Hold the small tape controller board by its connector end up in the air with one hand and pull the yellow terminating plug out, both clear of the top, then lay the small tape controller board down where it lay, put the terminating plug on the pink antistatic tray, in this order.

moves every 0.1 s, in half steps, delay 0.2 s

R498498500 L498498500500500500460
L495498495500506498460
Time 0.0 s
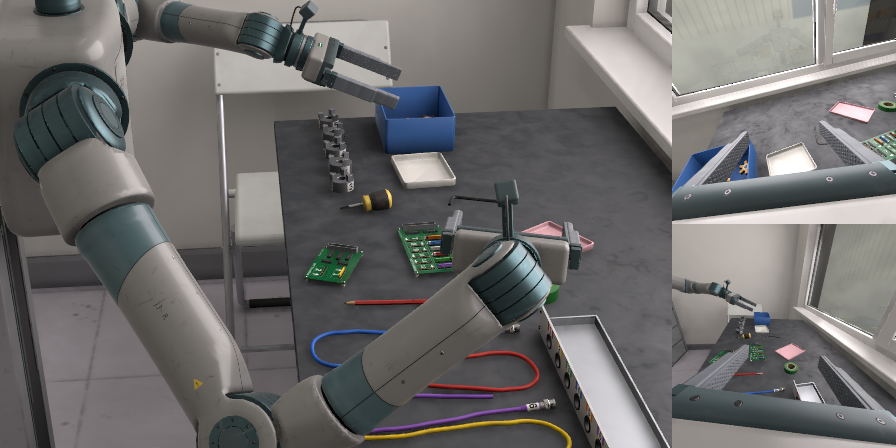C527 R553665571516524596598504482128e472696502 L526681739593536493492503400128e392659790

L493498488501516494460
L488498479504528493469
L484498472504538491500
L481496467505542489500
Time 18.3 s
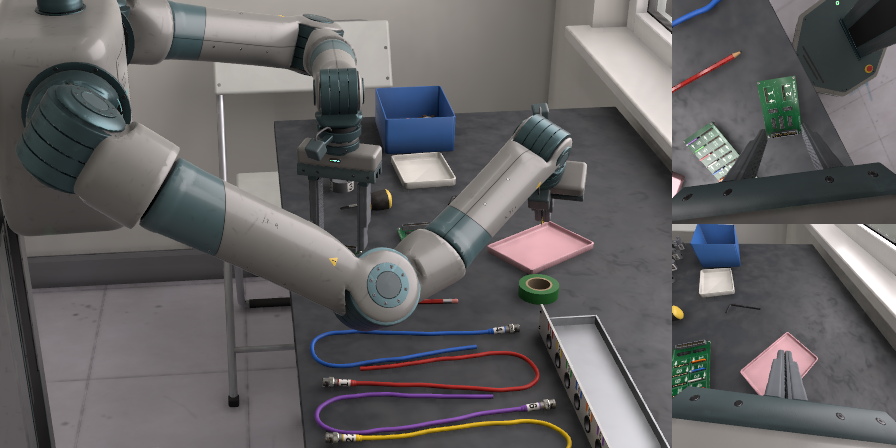C527 R582708662518574565597500474001e508686568 L498718660500600500404500529063e485659743

R497544505e493514503 L509446541463482481500
R499552506 L509454541461482481500
R500548502 L511456542459482480500
R498538500 L511454542459482480500
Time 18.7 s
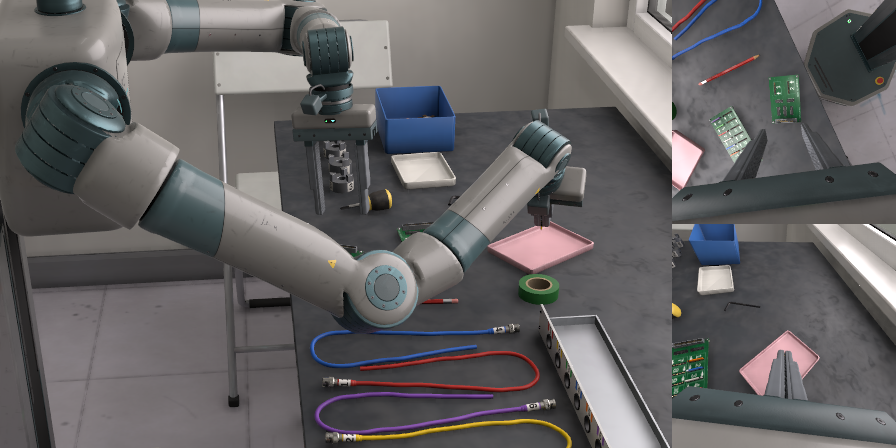C527 R582711663517574565597500474001e507688568 L499706665509599486403512520063e476655756

R498528500 L510454543461482481500
R498520500 L511456542463482481500e378490583
R498512500 L509464533471486485500e399492563
L504476519482490490500
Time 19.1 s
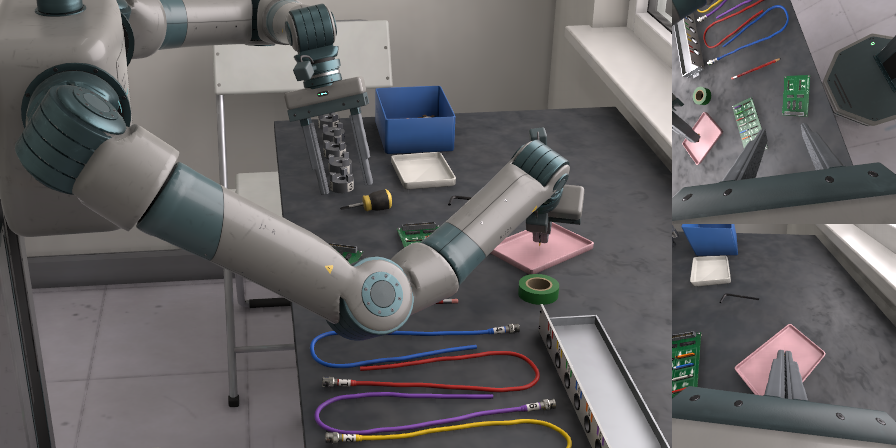C527 R582719663517574565597500474001e506690568 L501699672523591466404526506063e457656773

L501488506
hold
hold
hold
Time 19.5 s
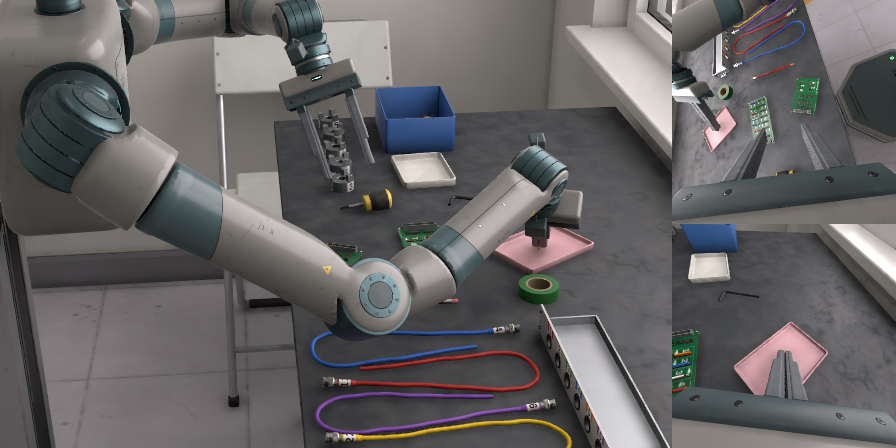C527 R582720664518574565597500474001e505691568 L502694677532584456406533495063e444654780

hold
hold
hold
L499498496
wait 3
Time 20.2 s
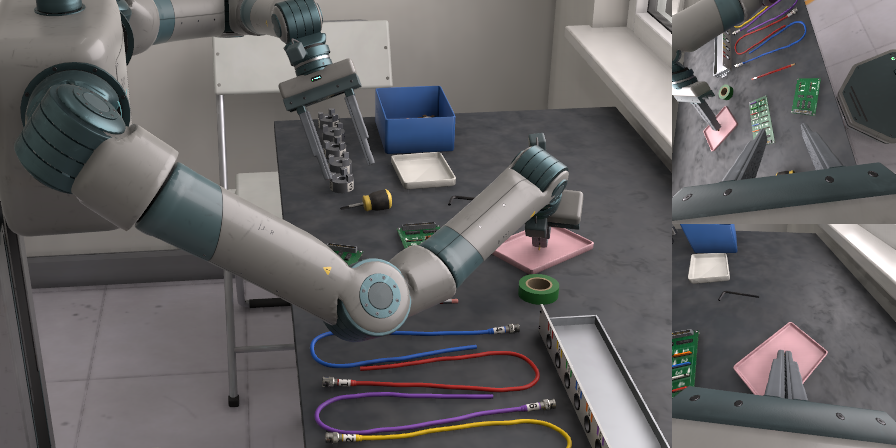C527 R582720664518574565597500474001e505691568 L502694676532584456406533495063e444654780

R499500498500500500529
hold
hold
hold
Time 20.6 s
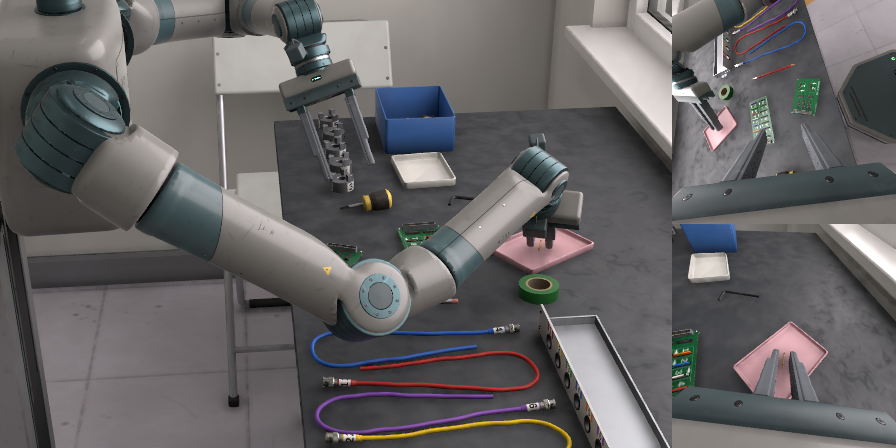C527 R582721663518574565597500474030e505691568 L503694676532584456406533495063e444654780

R499492498
R499474498
R497452495500502500500
R490428481496506501500
R478412462493514503500
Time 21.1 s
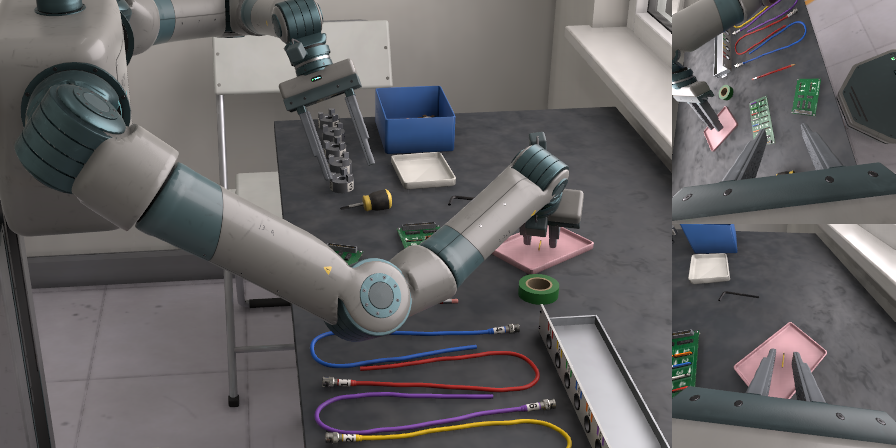C527 R582719663518574565597500474030e505691568 L503694676532584456406533495063e444654780

R466408435487522505500
R454410413484530509500
R450416404479534510500e503492468
R452424407482532508500e491518514
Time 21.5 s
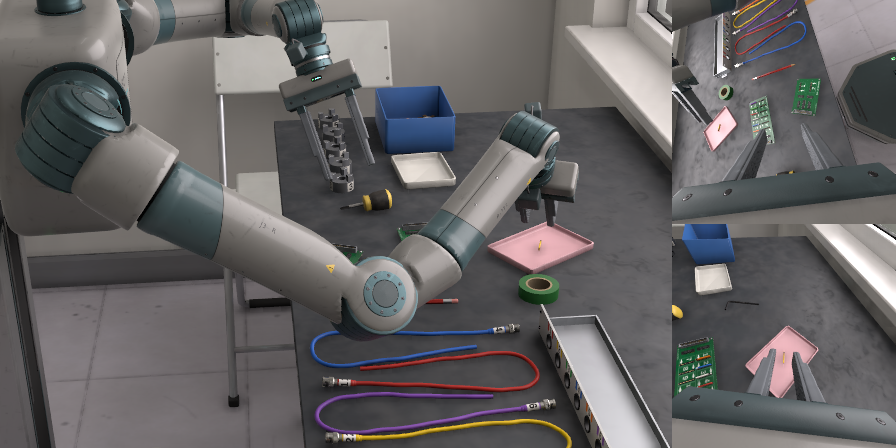C527 R578706657522577560594500466030e507688564 L503694676532584456406533495063e444654780

R464448432486524507500e488526536
Re490520535
R491492486
hold
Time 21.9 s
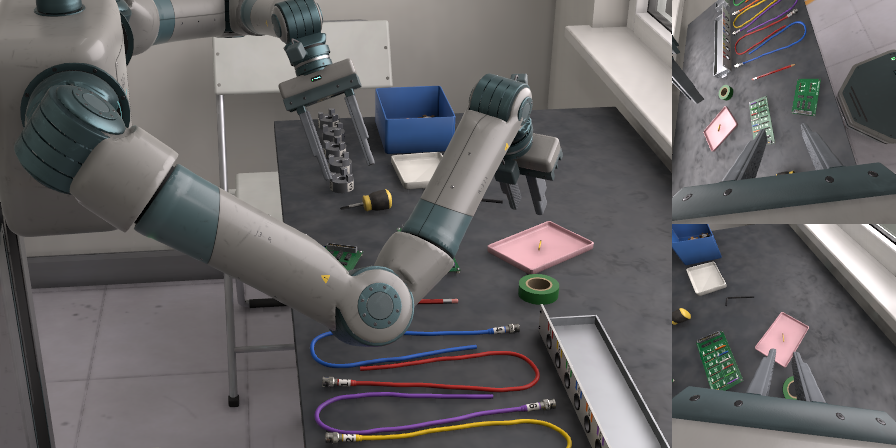C527 R572694643528583548587500451030e506689562 L502694676532584456406533495063e444655780

hold
hold
hold
hold
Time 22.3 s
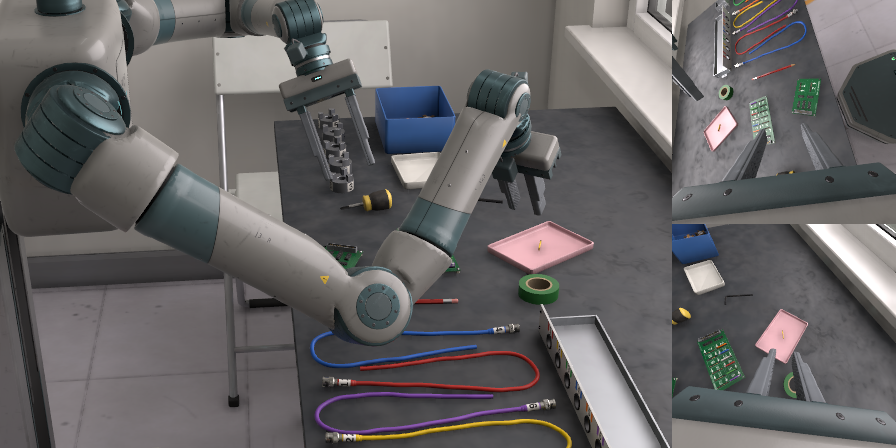C527 R571694642528584547586500449030e506690564 L503694676532584456406533495063e444655780

hold
hold
R499498498
hold
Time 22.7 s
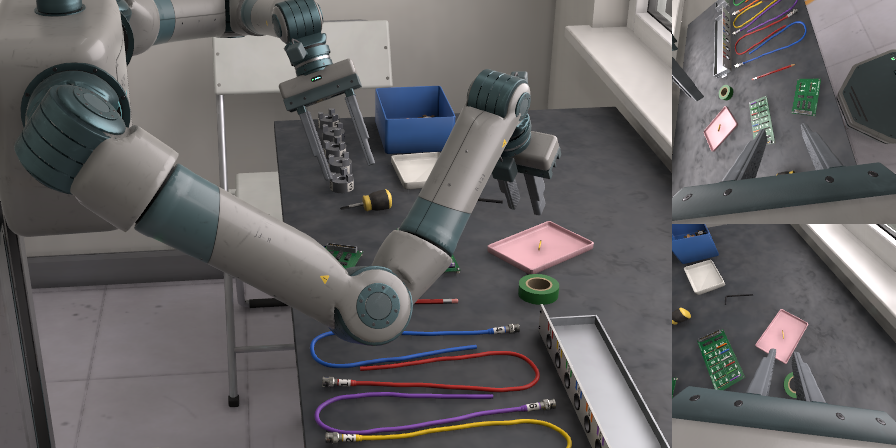C527 R571694643527584547586500449030e506690564 L503694676532584456406533495063e444655780

hold
hold
hold
hold
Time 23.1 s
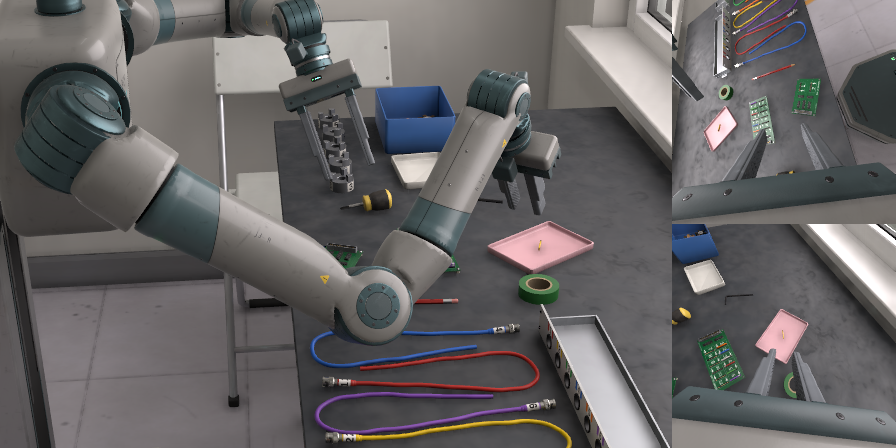C527 R571694643527584547586500449030e506690564 L503694676532584456406533495063e444655780

done
